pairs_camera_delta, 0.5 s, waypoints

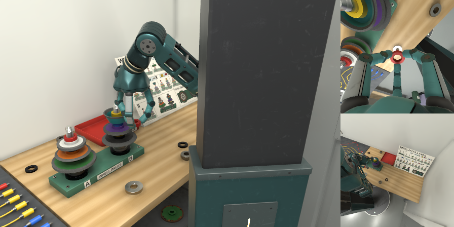R -102 18 815, 1 91 41, 82 23 -52, 30, tips 0 -22 152, 20 11 152, -21 12 152. Base. Camera 541, -1 -91 -41

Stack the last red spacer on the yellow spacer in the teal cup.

position x=-57 y=-73 z=+53 rotation rx=+0.2 ry=+4.6 rz=+2.1 grip=-15 thumb thumb_x=+0 thumb_y=+15 thumb_z=-7 index index_x=-20 index_y=-11 index_z=-11 middle middle_x=+19 middle_y=-11 middle_z=-10 | base forward=+0 left=+0 turn_left=+0.0
